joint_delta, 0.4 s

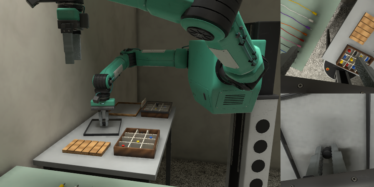R joints 90 29 -103 98 -92 77 -15, 577 -95 23, 0 0 -100, 100 -9 0, 17. L joints 124 46 -103 79 111 -106 34, 622 342 374, 0 0 -100, 0 -100 0, 110. Torso joints 555. Camera 508 1000 419, -10 -97 -22, -99 10 -1

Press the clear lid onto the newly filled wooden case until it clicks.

R525504506508524515500483 L502500497501501502500500
